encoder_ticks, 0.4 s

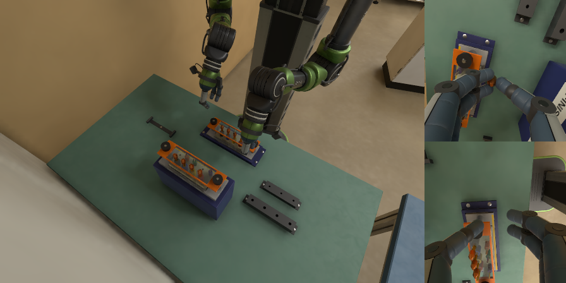R joints -33 -18 132 -20 -80 -150, 357 -83 128, 0 0 -100, -100 -2 0, 30, tips 0 -24 146, 12 23 146, -12 23 147. L joints -17 -4 122 -15 -83 -158, 460 137 135, -4 0 -100, 99 15 -4, 1, tips 0 9 146, 12 -10 147, -12 -9 147. Torso joints 731. Base. Camera 825 255 763, -43 -31 -85, -56 83 -2
1668,1841,3555,1817,1142,337,30,0,-24,146,12,23,146,-12,23,147,1860,2000,3434,1873,1108,251,1,0,9,146,12,-10,147,-12,-9,147,731,0,0,2048

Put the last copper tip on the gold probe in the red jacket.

1668,1842,3555,1818,1143,337,30,0,-24,146,12,24,146,-12,24,147,1736,1939,3486,1839,1089,315,0,0,3,144,12,-5,145,-12,-7,146,731,0,0,2048
